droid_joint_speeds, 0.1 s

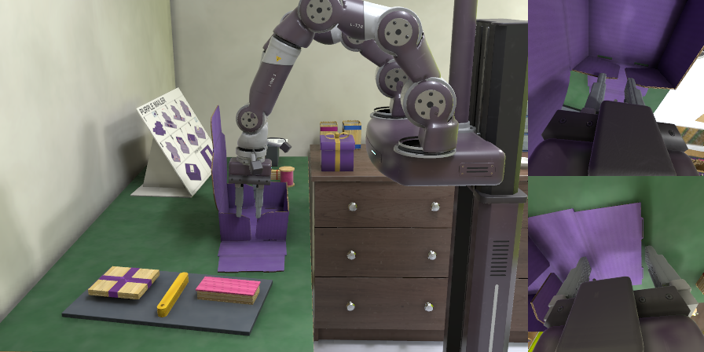R joints 7 42 30 89 8 20 -16, 442 -223 15, -1 5 -100, 3 -100 -5, 93. L joints -7 26 36 92 0 23 -82, 446 140 84, 7 0 -100, -100 0 -7, 34. Torso joints 723. Base. Camera 357 1437 561, 4 -96 -29, -100 -3 -2

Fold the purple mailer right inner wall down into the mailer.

[0.00, 0.00, 0.00, 0.00, 0.00, 0.00, 0.00, 0.01, 0.00, 0.00, 0.00, 0.00, 0.00, 0.00, 0.00, 0.62, 0.000, 0.000, 0.000, 0.00]
